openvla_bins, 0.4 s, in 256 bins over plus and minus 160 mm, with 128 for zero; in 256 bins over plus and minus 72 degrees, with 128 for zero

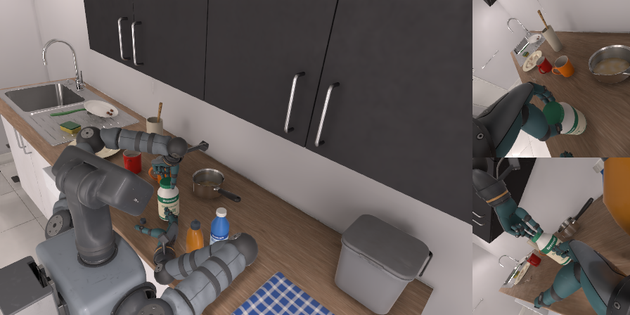R -277 205 1088, -76 -37 54, 65 -33 68, 96, tips 15 -12 123, 21 106 124, 4 106 125, -13 106 121, -28 104 102. L -239 83 1168, -10 86 51, 53 48 -70, 47, tips 15 -17 124, 24 -78 125, 6 -81 125, -10 -43 56, -22 -42 51. Camera 872, 9 -86 -51

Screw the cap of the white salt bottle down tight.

128 128 128 128 128 128 255 128 128 128 128 128 128 128 128 128 128 128 128 128 128 128 133 144 135 131 98 110 86 128 128 128 128 128 128 128 128 128 128 128 128 128 128 128
